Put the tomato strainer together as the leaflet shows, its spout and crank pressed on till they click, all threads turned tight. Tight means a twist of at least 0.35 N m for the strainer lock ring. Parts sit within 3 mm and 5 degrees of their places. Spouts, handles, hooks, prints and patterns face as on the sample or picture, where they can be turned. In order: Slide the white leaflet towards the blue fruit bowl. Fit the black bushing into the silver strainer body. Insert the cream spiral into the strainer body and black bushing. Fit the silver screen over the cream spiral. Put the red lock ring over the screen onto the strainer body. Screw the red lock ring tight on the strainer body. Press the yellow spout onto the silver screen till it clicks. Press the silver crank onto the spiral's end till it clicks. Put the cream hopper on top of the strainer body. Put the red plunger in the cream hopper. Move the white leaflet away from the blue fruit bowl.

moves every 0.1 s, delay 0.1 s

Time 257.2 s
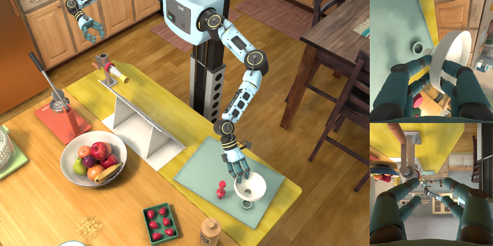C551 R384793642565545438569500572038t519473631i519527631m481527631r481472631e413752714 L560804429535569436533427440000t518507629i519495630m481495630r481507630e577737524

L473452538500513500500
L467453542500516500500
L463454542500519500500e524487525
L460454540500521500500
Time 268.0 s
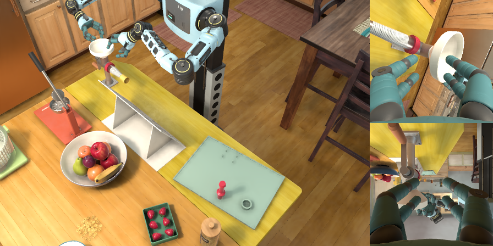C551 R383793642565545438569500572038t519473631i519527631m481527631r481472631e413752714 L416777596429568518434426515045t518531630i519470631m481469631r481531631e502752527

L502452460513481505500
L499450454515478506500
L499452449517476507500
L502456445517474506500
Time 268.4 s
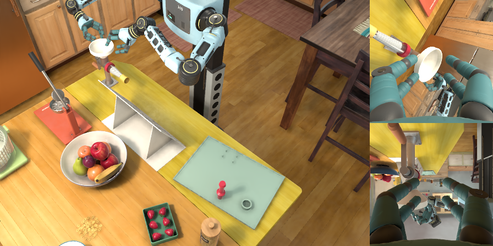C551 R383793642565545438569500572038t519473631i519527631m481527631r481472631e413752714 L417763585423563513436423496045t518531630i519469631m481469631r481531631e509748522

L506461441517473506500
L510465439517473506500
L514471437517473507500
L518475436517472507500
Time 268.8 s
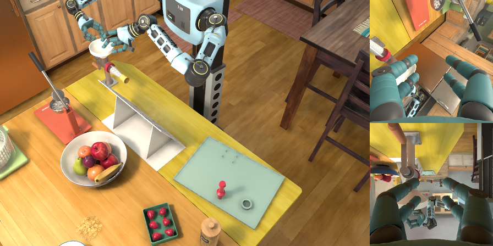C551 R383793642565545438569500572038t519473631i519527631m481527631r481472631e413752714 L417746563417555499451425457045t518531630i519469631m481469631r481531631e517745518

L522481435517471506500
L526485434517471506500
L530489435516472506500
L534493436516472505500
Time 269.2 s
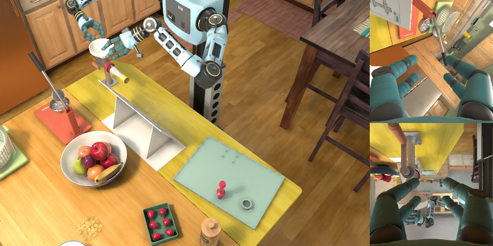C551 R383793642565545438569500572038t519473631i519527631m481527631r481472631e413752714 L423738539416551481476435428045t518531630i519469631m481469631r481531631e529745515

L539498438516471505500
L542502440515471505500
L545506443514471505500
L548509445514471505500
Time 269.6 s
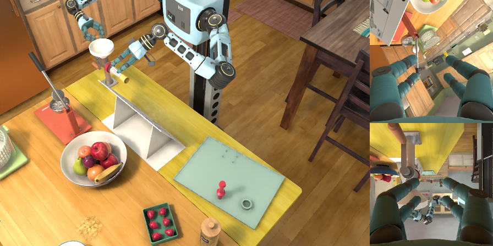C551 R383793642565545438569500572038t519473631i519527631m481527631r481472631e413752714 L436737516422552464507450414045t518531630i519469631m481469631r481531631e543744514

L551512449513471505500
L553514452513471505500
L554517454512472504500
L555520456511472504500
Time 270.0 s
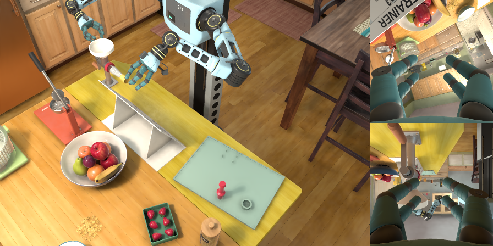C551 R384793642565545438569500572038t519473631i519527631m481527631r481472631e413752714 L451740499433554449536464414045t518531630i519469631m481469631r481531631e558742516

L555522457510472504500
L554524457510472504500
L553526457509472504500
L552529457508472504500
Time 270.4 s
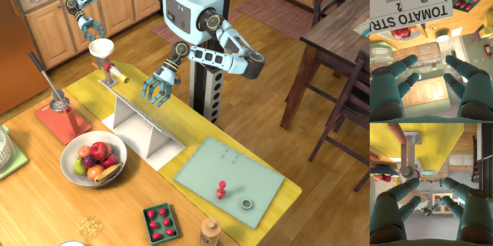C551 R384793642565545438569500572038t519473631i519527631m481527631r481472631e413752714 L470747483449559437565479428045t518531630i519469631m481469631r481531631e573735521

L552531458507472504500
L551532459507473504500
L551535461506473503500
L551536462506474503500
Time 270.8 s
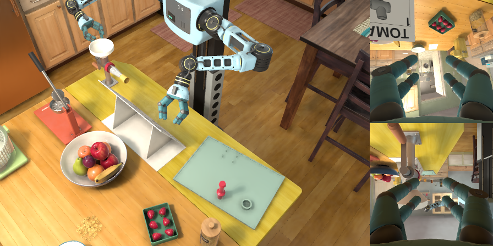C551 R384793642565545438569500572038t519473631i519527631m481527631r481472631e413752714 L490759465472564429589490456045t518531630i519469631m481469631r481531631e579730526

L550538464505474503500
L550540465504474503500
L549543467503474503500
L549544470502475502500
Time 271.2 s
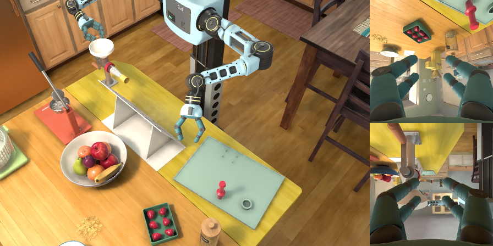C551 R384793642564545438569500572038t519473631i519527631m481527631r481472631e413752714 L508773451492568427599496485045t518531630i519469631m481469631r481531631e580729527

L549547473502475502500
L548547474501476501500
L545546475501478501500
L540544476501482501500
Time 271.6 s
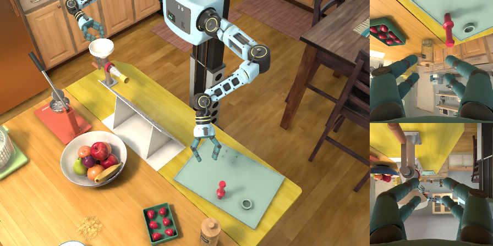C551 R384793642564545438569500572038t519473631i519527631m481527631r481472631e413752714 L524787441510570429599499512045t518531630i519469631m481469631r481531631e578733525

L530538478501487501500
L521531481500492501500
L512521486500496500500
L506513491
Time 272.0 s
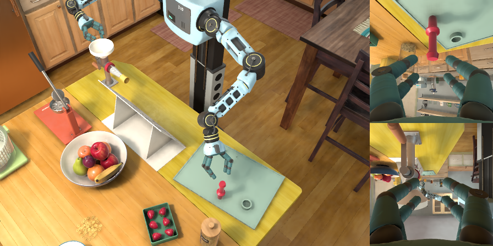C551 R384793642564545438569500572038t519473631i519527631m481527631r481472631e413752714 L538803431524571434594500534045t518531630i519469631m481469631r481531631e574740522

L502506496
hold
hold
hold
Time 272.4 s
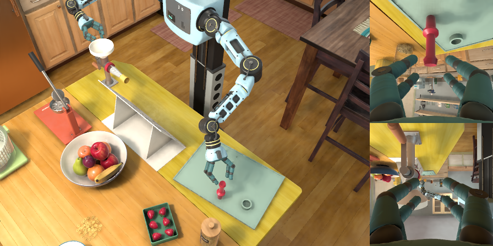C551 R384793642564545438569500572038t519473631i519527631m481527631r481472631e413752714 L540806428525571434594500535045t518531630i519469631m481469631r481531631e572743522

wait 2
L499500502
hold
L499499502
hold
L500499501
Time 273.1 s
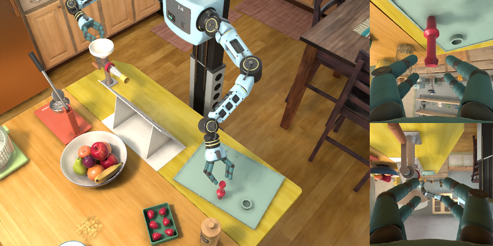C551 R384793642565545438569500572038t519473631i519527631m481527631r481472631e413752714 L539807429525571434594500535045t518531630i519469631m481469631r481531631e572743522

hold
Lt501497500i500502500m500503500r500497500
L501500500t500494500i500509499m500510499r500490499
L502502499t500499500i500502500m500502500r500498500
L503504497t500491498i500515497m500514497r500486497
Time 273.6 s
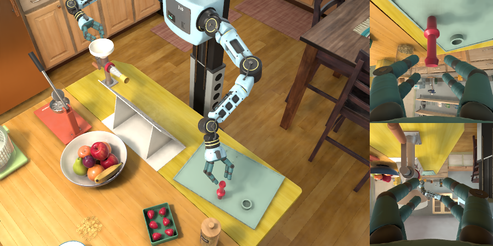C551 R384793642565545438569500572038t519473631i519527631m481527631r481472631e413752714 L539807428525571434594500535038t518527631i519473630m481474630r481526630e571744522

L503507495t500501501i500498501m500497501r500502501
L504509492
L505512489t500504501
L506511489
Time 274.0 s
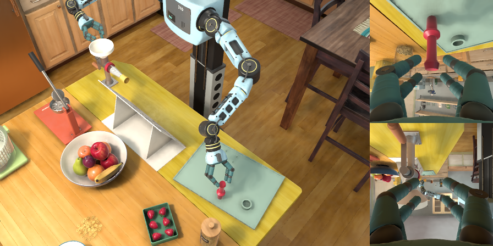C551 R384793642564545438569500572038t519473631i519527631m481527631r481472631e413752714 L540809427525571434594500535034t518527631i519476631m481475631r481524631e570745521

L505511491r500502500
L504507494
L502505496
hold
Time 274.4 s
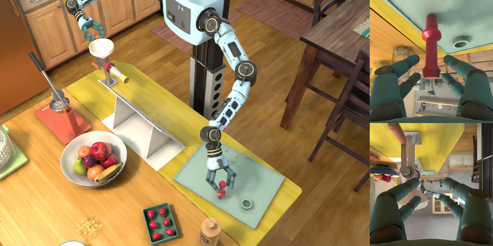C551 R384793642564545438569500572038t519473631i519527631m481527631r481472631e413752714 L541813422525571434594500535039t518528631i519473631m481472631r481528631e567749520

L501501500
hold
L501499501
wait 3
Lt500487500i500512500
Lt500478498i500519495
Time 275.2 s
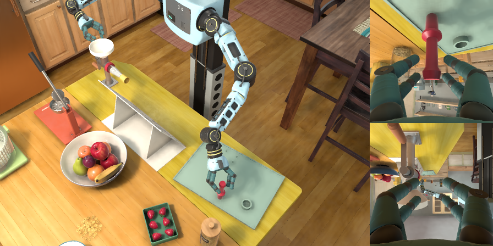C551 R384793642565545438569500572038t519473631i519527631m481527631r481472631e413752714 L541814422525571434594500535038t518528631i519473631m481472631r481528631e566750520

Lt500476495i500519494
Lt500476492i500519493
Lt500474488i500518493
Lt500473485
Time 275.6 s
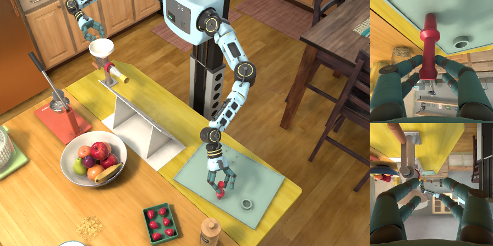C551 R384793642565545438569500572038t519473631i519527631m481527631r481472631e413752714 L541814422525571434594500535014t518511630i519480630m481472631r481528631e566750520

Lt501472481
Lt500472478
Lt500474477
Lt500476478
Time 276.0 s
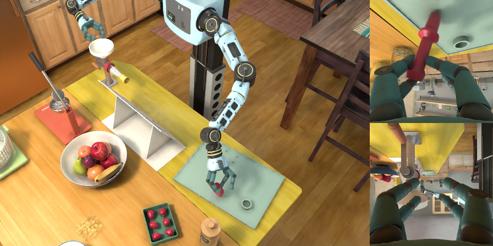C551 R384793642565545438569500572038t519473631i519527631m481527631r481472631e413752714 L541814422525571434594500535012t519496623i519467633m481472631r481528631e566750520

hold
hold
hold
L501496501
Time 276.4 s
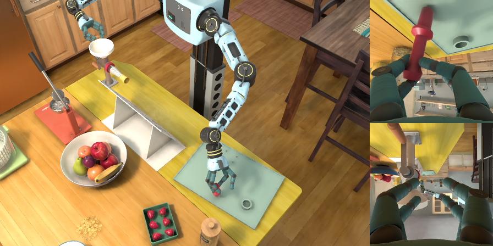C551 R384793642565545438569500572038t519473631i519527631m481527631r481472631e413752714 L541814422525571434594500535010t520489618i519462633m481472631r481528631e566750520

L500492502
L498483505499501501500
L494473509500503501500
L487462517500506501500
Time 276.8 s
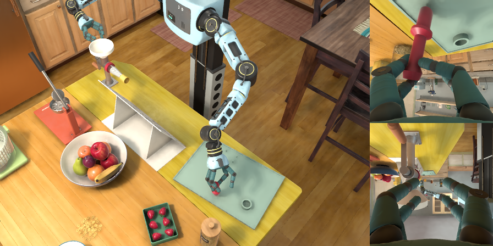C551 R384793642565545438569500572038t519473631i519527631m481527631r481472631e413752714 L541811422525571434594500535010t520488617i519461633m481472631r481528631e567748520

L481454525500509502500
L475448533500512502500
L471446538500515502500
L468445540500516502500
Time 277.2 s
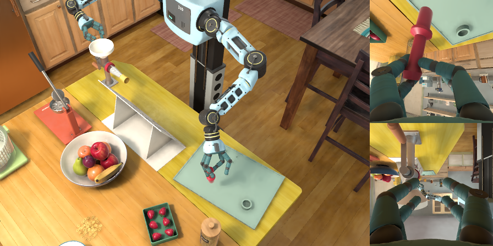C551 R384793642565545438569500572038t519473631i519527631m481527631r481472631e413752714 L534794431515571431597502523010t520488617i519461633m481472631r481528631e575738523

L467444540500516503500e519470516
L467444540501516503500e517477516
L468444540501516503500
L468444540501516503500
